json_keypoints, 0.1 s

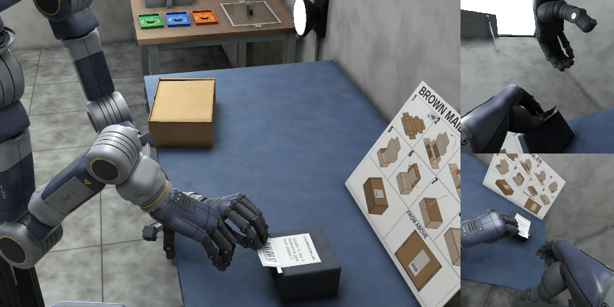R 414 -274 972, 0 0 -100, 100 0 0, 72, tips 15 3 125, 21 90 126, 4 90 125, -13 91 122, -27 91 108. L 514 -178 909, 78 -47 -42, -36 22 -91, 0, tips 16 -43 124, 21 -54 125, 4 -52 126, -12 -49 121, -27 -49 110. Base. Camera 506 -969 1638, -4 83 -55, 100 5 0
{"right": {"points": [413.4, -274.3, 1091.7, 368.1, -274.0, 971.5, 459.8, -273.6, 971.9], "thumb": [14.6, 3.4, 124.6], "index": [21.2, 90.1, 125.6], "middle": [3.8, 90.1, 125.3], "ring": [-12.5, 91.4, 121.7], "little": [-27.3, 91.2, 108.5]}, "left": {"points": [421.0, -121.6, 960.2, 510.6, -175.4, 900.4, 517.8, -179.7, 918.5], "thumb": [15.9, -42.8, 123.6], "index": [20.8, -54.0, 125.2], "middle": [4.3, -51.9, 125.6], "ring": [-12.1, -48.9, 121.3], "little": [-27.2, -49.2, 109.6]}, "base": [0.0, 0.0, 0.000]}

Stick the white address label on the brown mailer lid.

{"right": {"points": [411.3, -273.9, 1092.6, 366.2, -273.7, 972.4, 457.8, -273.3, 972.9], "thumb": [14.7, 4.3, 124.6], "middle": [3.8, 90.3, 125.3], "ring": [-12.5, 90.6, 121.7], "little": [-27.7, 92.8, 107.9]}, "left": {"points": [409.6, -121.9, 980.8, 499.0, -175.6, 920.6, 506.4, -180.1, 939.1], "thumb": [17.4, -60.5, 116.0], "index": [20.0, -42.2, 120.4], "middle": [4.9, -44.6, 122.1], "ring": [-12.5, -48.1, 121.0], "little": [-27.2, -49.8, 109.6]}, "base": [-0.2, 0.0, 0.000]}
